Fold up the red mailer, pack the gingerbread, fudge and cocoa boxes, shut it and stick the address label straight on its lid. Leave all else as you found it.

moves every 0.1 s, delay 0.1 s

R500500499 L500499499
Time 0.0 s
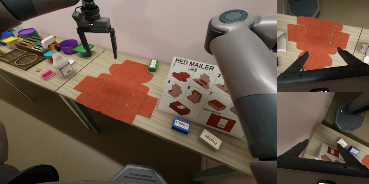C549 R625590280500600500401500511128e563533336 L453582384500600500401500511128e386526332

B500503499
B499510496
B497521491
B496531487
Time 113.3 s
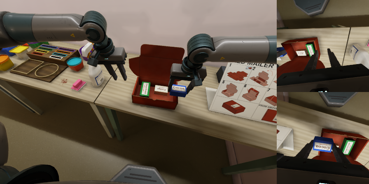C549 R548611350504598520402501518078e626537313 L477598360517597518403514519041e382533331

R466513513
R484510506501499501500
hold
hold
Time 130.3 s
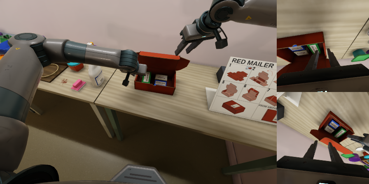C549 R556574383492585553404507474048e633522302 L498615388514580559403499524038e404549344

R549523534504486491515 L484447504493523507506
R535533538506494494500 L485450509493524507500
R521535535507500496500 L486450512493524507507
R506521520505503498500 L488452518496524507500
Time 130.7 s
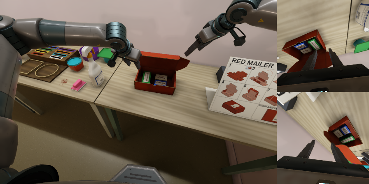C549 R573580393491584553411517458072e639529297 L492597388521585548412495547052e395536340

R497504503502502500500 L491457528499523506508e500480496
R495495495 L499472544505519504500e508491502
R497494494 L506487557510514503506
L510499555512509501500
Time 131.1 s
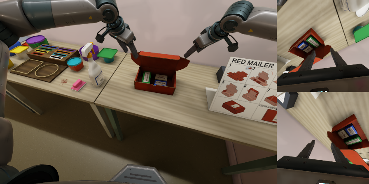C549 R574585397493582556410519460072e639532298 L490584397526588540428490568067e394528337

L509506544511504500500
R499499499 L505505526
L502503511
hold
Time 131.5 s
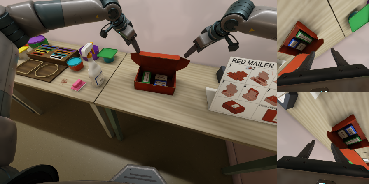C549 R574585397493582556410519460072e639531298 L493584412529583547433482572073e398531340

hold
L500500499501500500500
hold
hold
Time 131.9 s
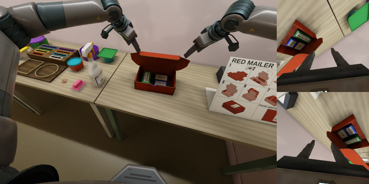C549 R574585397493582556410519460072e639531298 L493584413529583548433481572073e398532340

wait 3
R499499499
hold
hold
R490508491502501499500 L492509495502502499500
R484520485503502499500 L487520492503503499500
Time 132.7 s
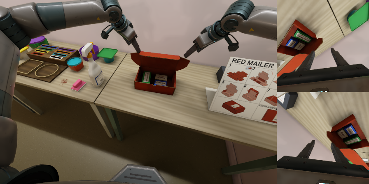C549 R574585397493582556410519460072e639531298 L493585413529582549433481572073e398532340

R485534485 L487536491
R490543489501501500489e499519505 L494546491501500500489
R491541487 L502543485
R487532481500500500469 L507535476500500501463
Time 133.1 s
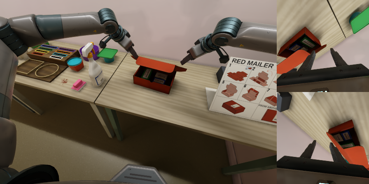C549 R570594393494581558410521462060e640536300 L490593411531581550434480573067e393537339

R480520476 L511519469
R478509477500500500483 L511507469500500500483
R485502486 L507500481500500500500
R495499496 L502498495
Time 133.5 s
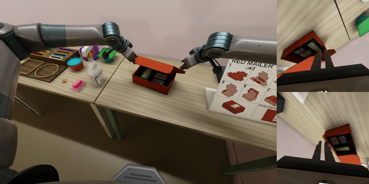C549 R565602387495581559410521463013e639539300 L493602403530581550434479573014e392541339

R501498502 L500498502
hold
hold
R500499499500500500487 L500498500500500500486
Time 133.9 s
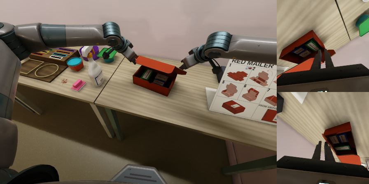C549 R563602386494581558410520463013e638539301 L493602402530581550434480573014e393541339

hold
R500499499 L500499499
hold
R499499499500501500500 L500499499500499500500
R497497501497507503500 L502497499497493499500
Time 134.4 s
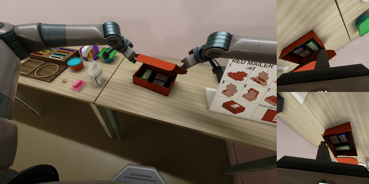C549 R564602386494581558410520463000e639539301 L493602402530581550434480573000e393541339

R494495503494514506500 L505496498493486497500
R492494505492519508500 L507495497491480496500
R490495505492522508500 L508495497490477496500
R489495504493523508500 L508495496491476496500
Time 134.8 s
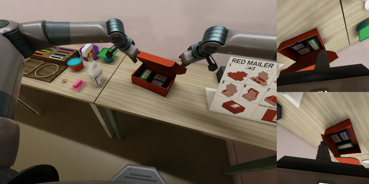C549 R562601387497584554404512476000e635538304 L495601402525584548423487563000e396540341

R488495504494524507500 L508495496492476496500e526492509
R488496504496524507500 L508496495493476496500
R488497503498524506500 L508496495494476497500
R488501499505522505500 L509497495495475497500
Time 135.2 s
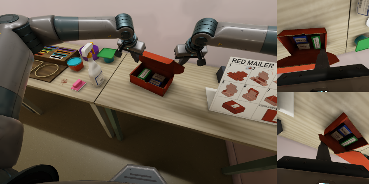C549 R559600389503588548400504499000e628536310 L497600401517587546410495543000e405538343

R488506493511518504500 L509498493498475496500
R492512488517510501500 L506503488505478495500
R496516485521502498500 L503508483512483495500
R499519484524496495500 L500513479519490496500
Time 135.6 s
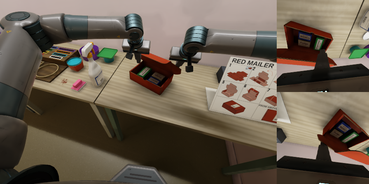C549 R555601387510581557402498521000e625538314 L500600398508587549401501515000e412537346

R499522483524493495500e513529492 L498515478523495496500
R499523484522493495500 L497517479525499497500
R499522486519494496500 L497517480525501497500
R500516492510497497500 L498515485520501498500
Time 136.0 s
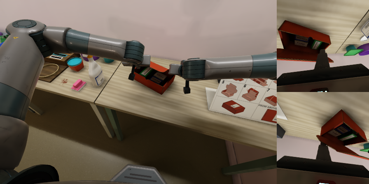C549 R555606383510562578401498515000e629546312 L499605392507571570400501509000e411542347

R501509497501499499518 L499511490514501499500
L500506495508501500500
L500502497
hold
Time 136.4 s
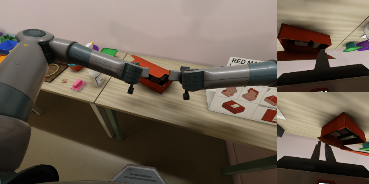C549 R555608382510557581401498513018e629551311 L499609389509560580400501510000e411549347

R499500496
R498492482
R497484468
R502481463
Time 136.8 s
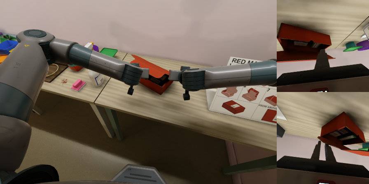C549 R555607379510558581401498513018e629550311 L499609388509559580401501510000e412549347

R512483468499500500500
R531488481497501502500
R545492493495503505500
R537489501492505510500
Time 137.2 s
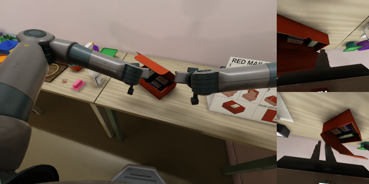C549 R560602371510560580401498514018e634547306 L499609388509559580401501510000e412549347

R518484504489507514503
R502478505487508517500e507477489
R496475505485509518500e504477493
R496474504485509519500e503480493
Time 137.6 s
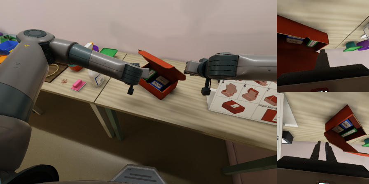C549 R567598372505570571404485523021e642542297 L499609389509559580401501510000e411549347

R497475503485510519504
R497476504485511518500
R495477505486513517504
R490480506486515515500
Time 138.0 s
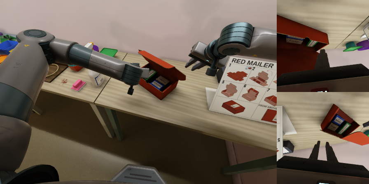C549 R566591373498581559411472536025e643536295 L499609388509559580401501510000e411549347

R485482506486517512505
R481485507487519509500
R479487507487520507505
R478488507488520507500
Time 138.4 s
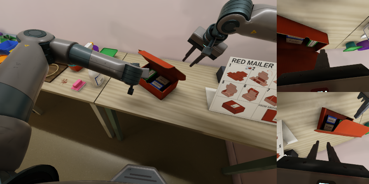C549 R563585376494589546424466556034e638532300 L499609388509559580401501510000e411549347

R479488507488520506505
R479489506488520506500
R479490506488520506505
R478493506488520506500e468491523
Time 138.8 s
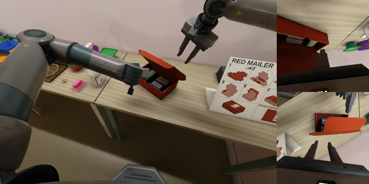C549 R555581379497595532445472578049e628528309 L499609388509559580401501510000e412549347

R477496505487520505500e466492523
R475500504487520503500
R474504503487520502504
R472508503487519500500
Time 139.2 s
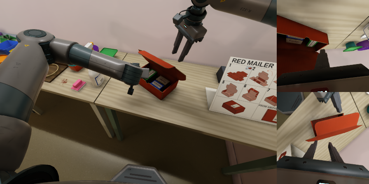C549 R549580380497598520463481591049e618525316 L499609388509559580401501510000e412549347

R472510502487519500500
R472510502487519500500
R472510502487520500503
R472510502487520500500
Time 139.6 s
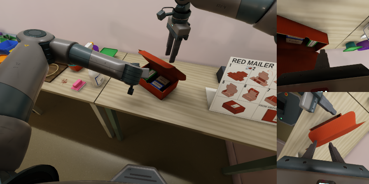C549 R539583382500600503487497599056e604525323 L499609388509559580401501510000e412549346

R473509501487519500500
R478507501490515500500
R485505500493511500500
R492503500496506500500
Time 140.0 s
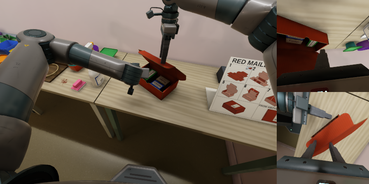C549 R530586383499599489508511599056e592527329 L499609388509559580401501510000e412549346

R497501499498503500503
hold
R500499499
hold
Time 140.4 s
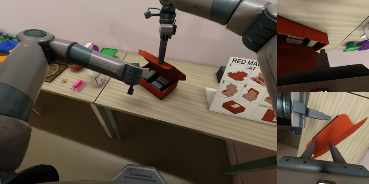C549 R529587383499599486511514598059e588528330 L499609388509559580401501510000e412549346

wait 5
R501499498
hold
hold
R501499499
hold
hold
R502475499501497499500 L499500500499502500500
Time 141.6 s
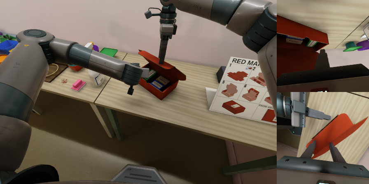C549 R529587383499599486511514598059e589528330 L499609388509559580401501510000e412549346

R504455499502494498500 L499501502498505501510
R506452499504487497500 L497502507496511502508
R509467498505482495500 L495504511494517503505
R511484498506478494500 L494506515493522504500
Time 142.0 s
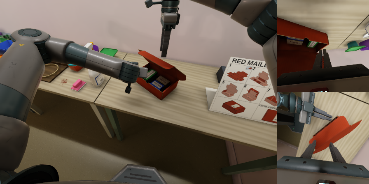C549 R530577383501599488506512599059e587522329 L499610389512561579401500515006e409548345

R513493500506477493500 L493507516492524504509
R513497500507476493500 L494507515492523504500
R514496500507476493503 L494507514492522504505
R514496499507476493500 L495505513492522504500
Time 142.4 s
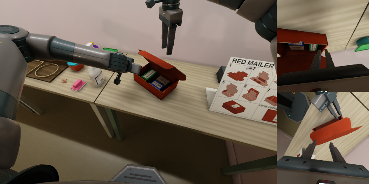C549 R534573383510599497481505598059e589519328 L497613394527568568408498539017e397544341

R514496499506476493500e510492494 L495506513492521504506
R513496499506476493500 L495505513493521503500
R513496499506477493500 L495505513493520503506e500478497
R511496500505482495500 L496502511495516502500e503483499
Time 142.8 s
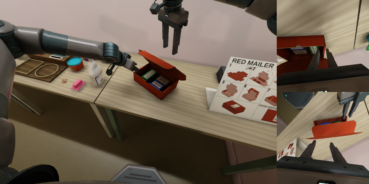C549 R539572383518598510452500588062e593516325 L495615400540576551422499563034e392538338

R508497499504487496500 L498500508497511502500e506487501
R505498499502493498500 L500500504498506501500e506494502
L500499501
hold
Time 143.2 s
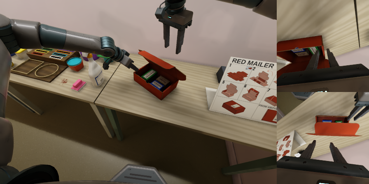C549 R541571383520596517440499580062e597515323 L494616403545579543431500572034e392533337

hold
hold
R505498499502492498500 L508513506
R509497499504485496503 L515526512501500500497
R512496499506479494500 L520533515
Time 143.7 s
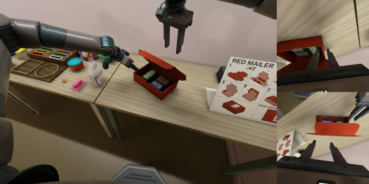C549 R542571383521596517438499578062e598515323 L494617403545579542431501572034e393533338

R513496500507477494500 L518529515
R513495499506477494500 L513521511
R511495499506480494500 L508513507500500500500
R508496498504486496500 L505506503
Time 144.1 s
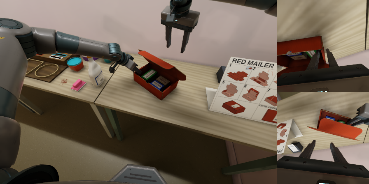C549 R545570384521594528422499563065e604514320 L499626408545579542431500572031e400540342

R504498499
hold
L500499499500500500469
hold
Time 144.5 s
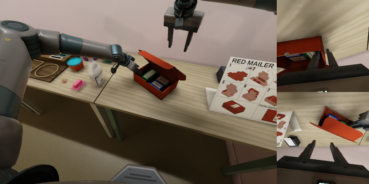C549 R548570384520591535414500550065e608514318 L501629409545579542431500573031e402542343

hold
hold
R501499498500499499500 L499499497500499500500
R504498499502493497500 L492498489500492501500
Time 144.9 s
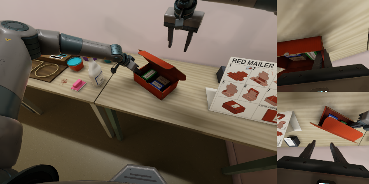C549 R548570384520591535414500550065e608514318 L501629409545579542431501573008e402542343

R508497499504485496503 L486497481500484501500
R511496499506479494500 L483497477500481500500
R513495499507477494500 L485497477500483500500
R513495499507476493500 L488498479500485500500
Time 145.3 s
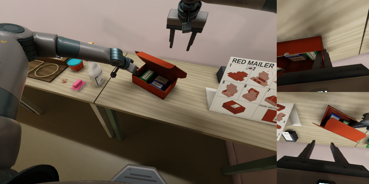C549 R550569384519589542407503535068e612514316 L497629404537579549420500560008e399543342

R513496500507476493500 L489498481500485500500
R513496500507476493500 L490498481500485500500
R513496499506476493500 L490498480500485500500
R513496499506476493500 L492498480500485500500
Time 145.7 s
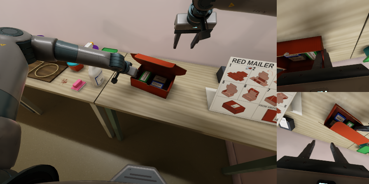C549 R554568384513584552401508513068e621516310 L493629399529579554412500547008e397546341

R513495499507476494503 L493498479500485499500
R513495499507477494500 L493499480500485499500
R513495499507477494500 L493499480500486500500
R512495499507476493500e526510477 L494499480500486500500e512502505
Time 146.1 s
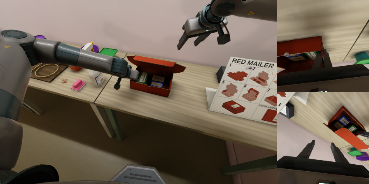C549 R559567384502579561403516483071e630519303 L490628392518579559404500529008e398548342

R512495500507477493500e525511477 L494499480500486500500
R511496500506480494500e521509479 L496500484500488500500
R509497499504484495500 L497500489500492500524
R505498499503490497500
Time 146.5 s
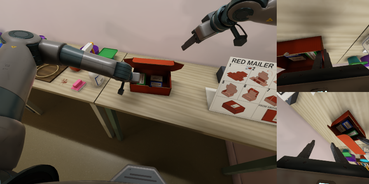C549 R563566385492574566411525461071e639522296 L488629386508579561401500514011e401549343

L499500496
hold
L499497496
L498481484
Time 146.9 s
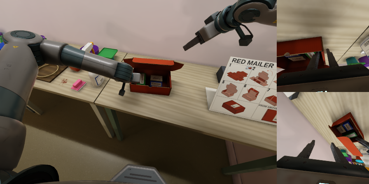C549 R564565385489573567415528456071e641524293 L488629385507579561401500512032e403549344

L496463471
L496456466
L496461470
L497475480
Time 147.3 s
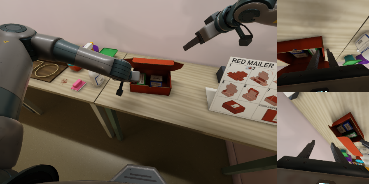C549 R564565385489573567415528456071e641524293 L487620378508579561401500512032e401544343

hold
hold
hold
hold
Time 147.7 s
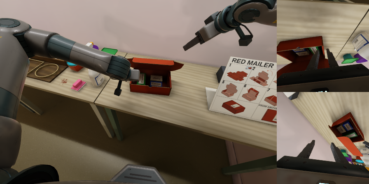C549 R564565385489573567414528456071e641524293 L487614374507579561401500512032e400540342

hold
hold
R499498499
R498498499
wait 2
R499499499
hold
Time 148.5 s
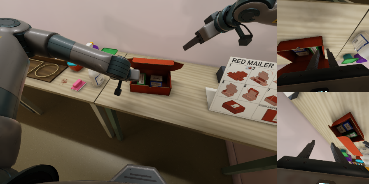C549 R563565385489573567414528456071e641523293 L487614374507579561401500512032e400540342

hold
L489490500502507501507
L479481500503515503514
L471473501504522504500
R498499498 L471470502505524505507
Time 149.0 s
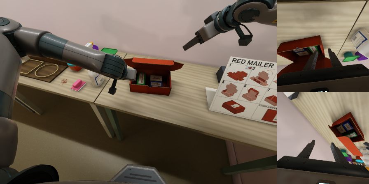C549 R563565385489573567414527456071e641523293 L484612374510578562402498518046e395538340

R499504498 L474469505506524506500e451478466
R500512497501500500500 L479468507506523508507e460477469
R501528494502501500500 L484467510507523510500e469477473
R500543491503501500500 L487467513507522511506e477479477
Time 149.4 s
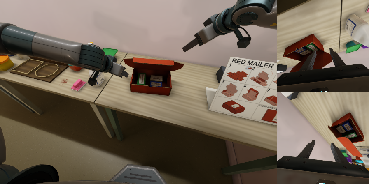C549 R563567385489573567414528456071e642524293 L476602376522575562411490544060e379531329

R500550490504502500500 L491467517508521511500e484480481
R499548491504501500500 L495467522509519511506
R499543495503501500500 L502472531509514509500
R498537501 L508480540508508506500
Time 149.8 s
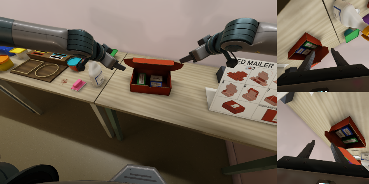C549 R563582382491571570414530459071e644533293 L472592381528573562426475562072e372524322

R497532509 L515497544505501501500
R497527515 L519514542503495497500
R496525517 L517529532e526520525
R496523516 L512536521501497498500
